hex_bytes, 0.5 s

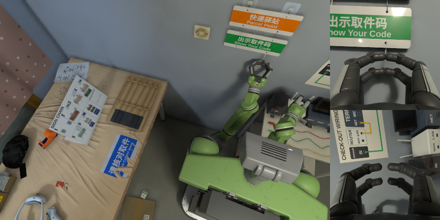R 645 989 492, 64 30 71, -20 95 -22, 10, tips 18 -13 131, 18 13 130, -18 13 130, -18 -13 130. L 468 920 711, 29 -42 86, 95 -1 -32, 0, tips 18 7 130, 18 -6 131, -18 -6 130, -18 6 130. Base. Camera 1416, -6 90 43, 100 7 0

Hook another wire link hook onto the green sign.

800800800800800800EB180080080080080080080080080080080080077E8088457FE798807FFF800800800800800800800800800800800800800800800
